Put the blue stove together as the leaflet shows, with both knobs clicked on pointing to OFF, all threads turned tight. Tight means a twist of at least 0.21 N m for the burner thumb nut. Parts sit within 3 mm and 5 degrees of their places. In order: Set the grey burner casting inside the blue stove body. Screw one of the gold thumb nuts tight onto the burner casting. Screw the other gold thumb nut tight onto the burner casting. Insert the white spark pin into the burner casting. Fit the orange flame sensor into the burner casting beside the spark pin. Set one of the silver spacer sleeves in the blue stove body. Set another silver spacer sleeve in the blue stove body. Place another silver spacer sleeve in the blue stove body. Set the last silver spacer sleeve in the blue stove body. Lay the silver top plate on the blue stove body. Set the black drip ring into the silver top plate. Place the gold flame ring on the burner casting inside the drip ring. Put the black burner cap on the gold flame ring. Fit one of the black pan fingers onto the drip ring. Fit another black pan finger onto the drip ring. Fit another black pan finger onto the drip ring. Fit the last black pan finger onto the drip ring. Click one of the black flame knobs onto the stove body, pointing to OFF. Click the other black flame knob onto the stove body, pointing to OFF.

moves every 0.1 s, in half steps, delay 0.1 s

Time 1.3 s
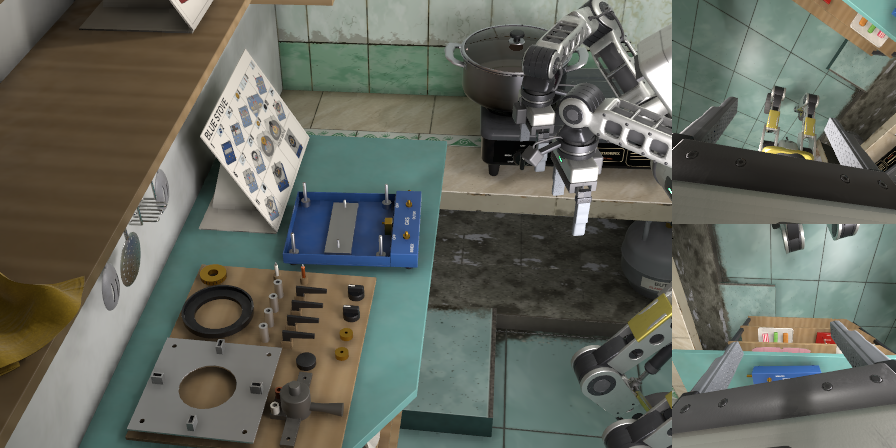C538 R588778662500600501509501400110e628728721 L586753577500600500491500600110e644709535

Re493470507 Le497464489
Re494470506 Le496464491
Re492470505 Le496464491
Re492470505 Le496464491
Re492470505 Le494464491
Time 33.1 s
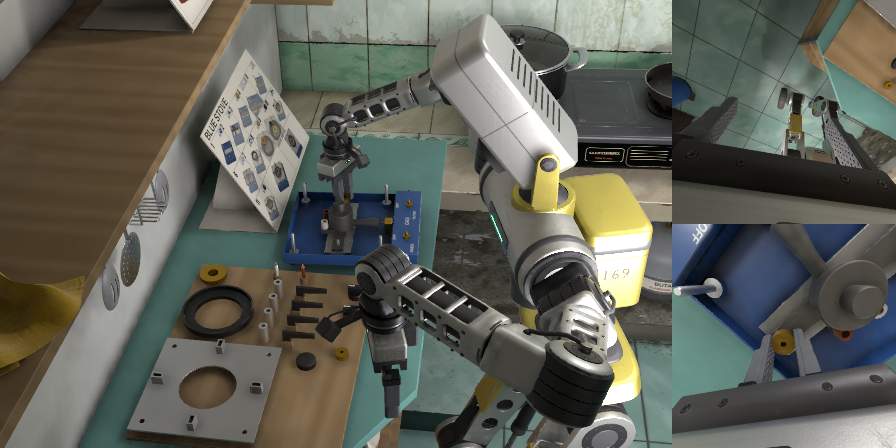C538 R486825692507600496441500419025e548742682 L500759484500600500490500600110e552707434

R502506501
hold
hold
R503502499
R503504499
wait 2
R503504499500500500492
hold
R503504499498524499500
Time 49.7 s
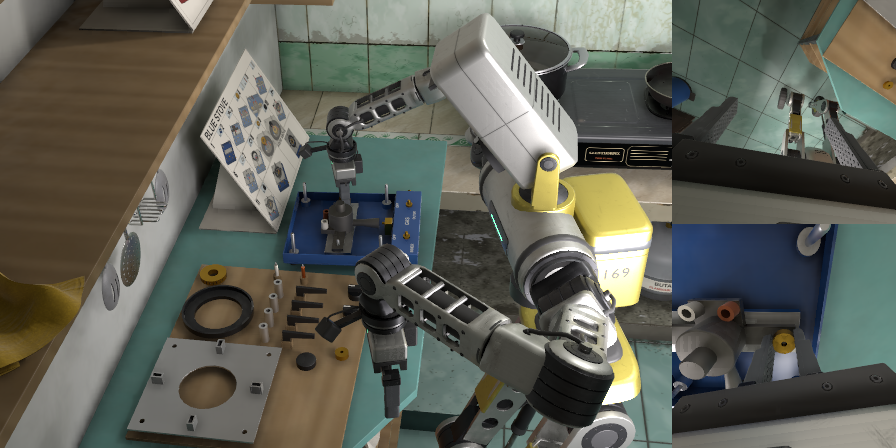C538 R486826691501600500509500600025e551740683 L500759484500600500490500600110e552707434

R502500501500612500500
R502500501500612500500
R502500501500614500500
R503500499500614500500
R503500499500612500500
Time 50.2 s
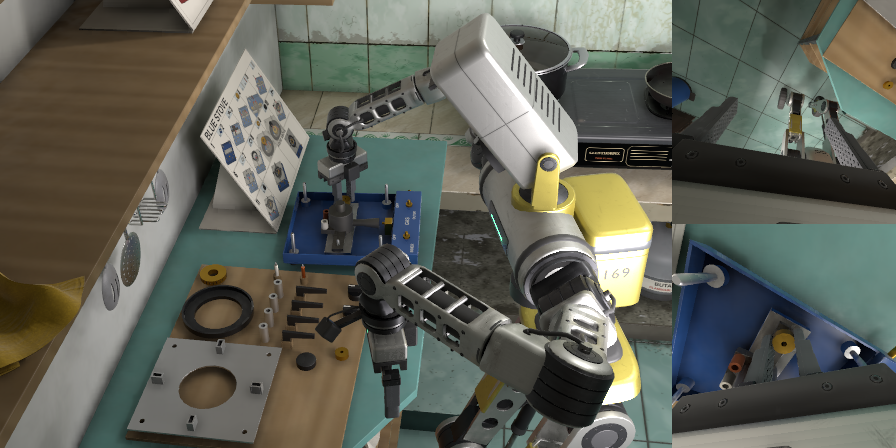C538 R486826692501600500587500550025e551740683 L500759484500600500490500600110e552707434

R501500498500612500500
R500500500500612500500
R500502500500612500500
R500502500500612500500
R500502500500612500500
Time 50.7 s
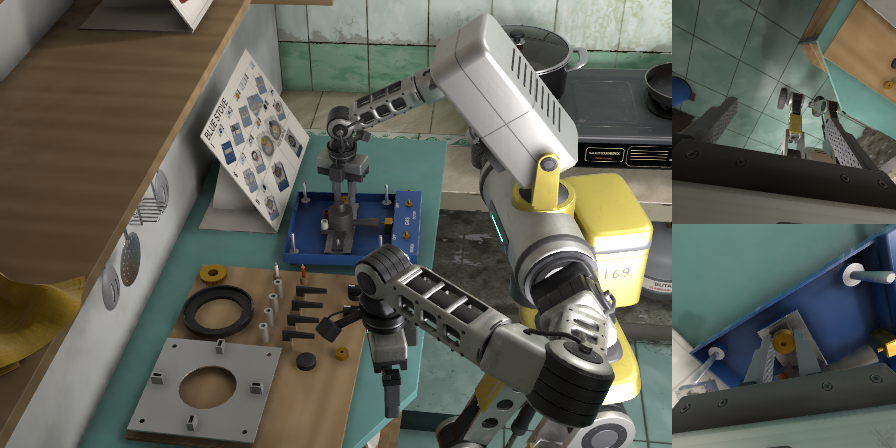C538 R486826692500600500586499449025e551740683 L500759484500600500490500600110e552707434

R500502500500612500500
R500502500500606500500
R500502500500566500500
R500502500500524500500
hold
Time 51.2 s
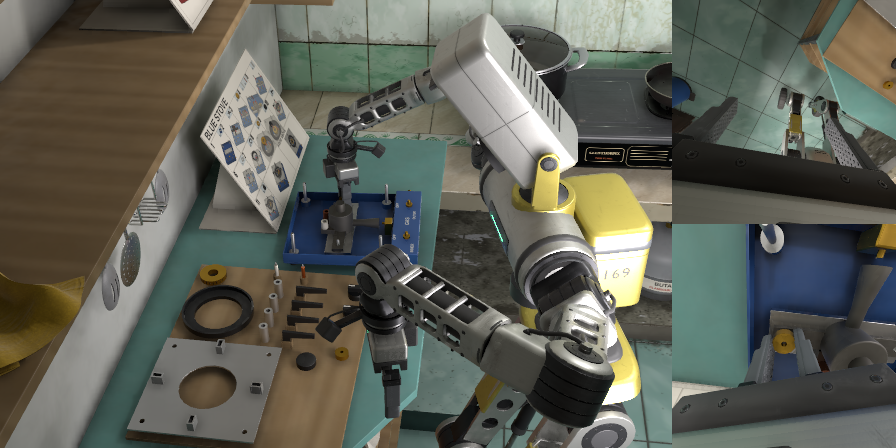C538 R486826691500600500522500402025e551740683 L500759484500600500490500600110e552707434

hold
R500500500500498500511
hold
hold
R500500500
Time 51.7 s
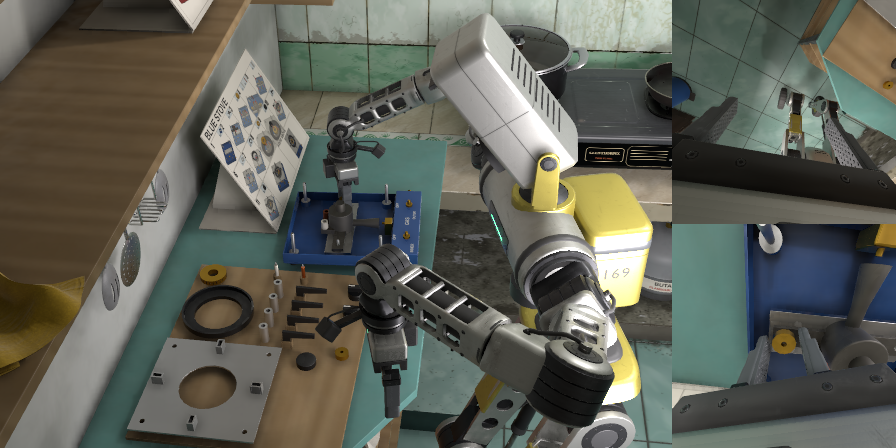C538 R486826691500600500522500402036e551740683 L500759484500600500490500600110e552707434

R500500500500492500500
R500500500500454500500
R500500500500412500500
R500500500500392500500
R500500500500388500500
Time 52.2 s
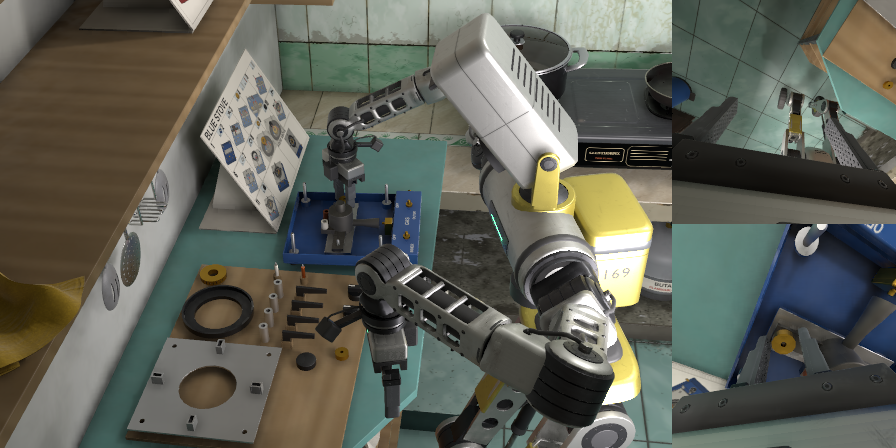C538 R486826691500600500562499421036e551740683 L500759484500600500490500600110e552707434

R500500500500388500500
R500500500500388500500
R500500500500388500500
R500500500500388500500
R500500500500388500500
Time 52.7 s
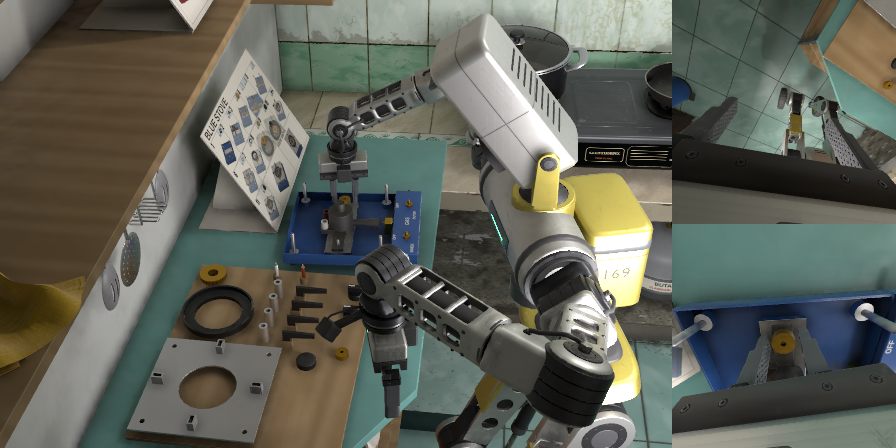C538 R486826691501600500597499525036e551740683 L500759484500600500490500600110e552707434

R500500500500388500500
R500500500500388500500
R500500500500386500500
R500500500499386502500
R500500500499388502500
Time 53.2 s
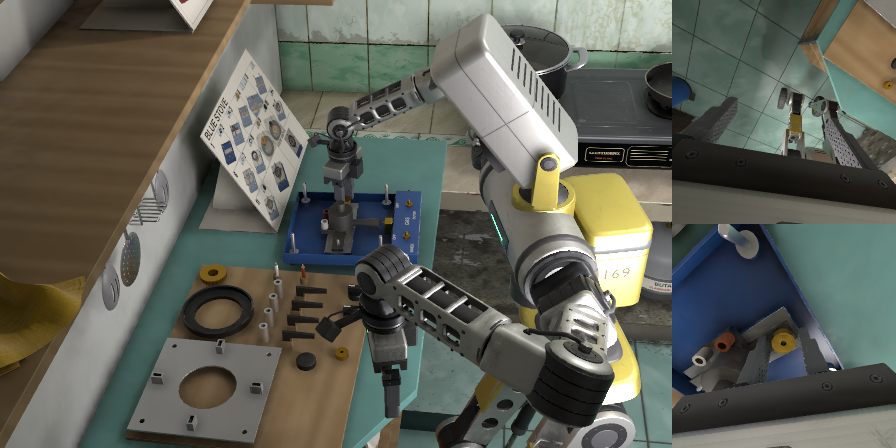C538 R486826691501600500535500594036e551740683 L500759484500600500490500600110e552707434

R500500500500388500500
R500500500500388500500
R500500500500388500500
R499500502502388501500
R500500500500388500500
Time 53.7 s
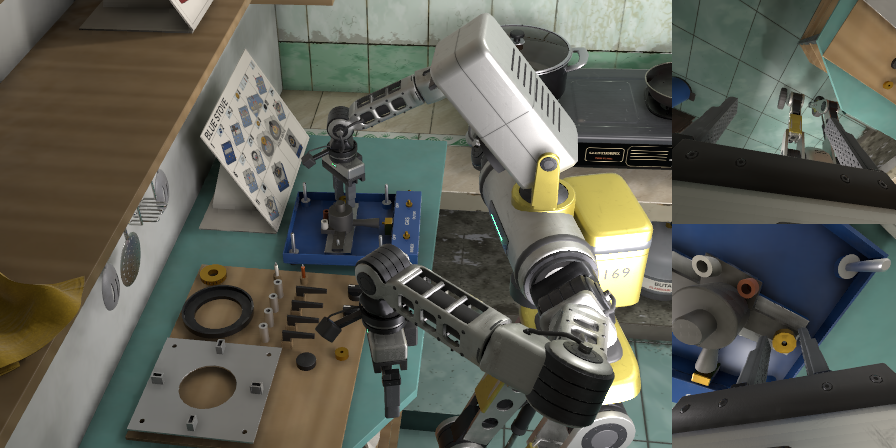C538 R486826691500600500428500569036e551739683 L500759484500600500490500600110e552707434

R500500500500388500500
R500500500500388500500
R500500500500388500500
R500500500500388500500
R500500500500388500500
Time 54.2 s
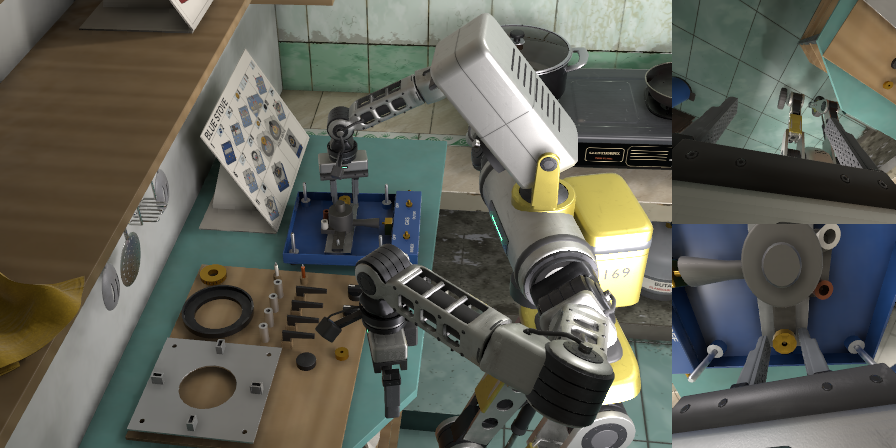C538 R486826691500600500404500472036e551739683 L500759484500600500490500600110e552707434

R500500500500388500500
R500500500500394500500
R500500500500434500500
hold
R500500500500496500500
